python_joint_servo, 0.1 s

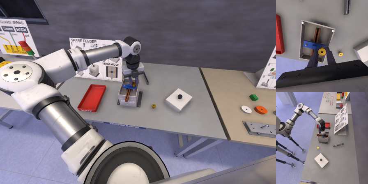R joints -46 109 88 111 71 85 -70, 688 -88 152, 0 0 -100, 11 -99 0, 25. Torso joints 593. Base. Camera 246 -16 582, 64 -14 -75, -22 -98 0
arm.servo_j([-0.809, 1.906, 1.531, 1.931, 1.242, 1.487, -1.224])
arm.gripper.move(0.025)
torso.move(0.593)
base.move(0.000, 0.000, 0.000)

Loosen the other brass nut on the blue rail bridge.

arm.servo_j([-0.807, 1.900, 1.528, 1.928, 1.247, 1.492, -1.723])
arm.gripper.move(0.019)
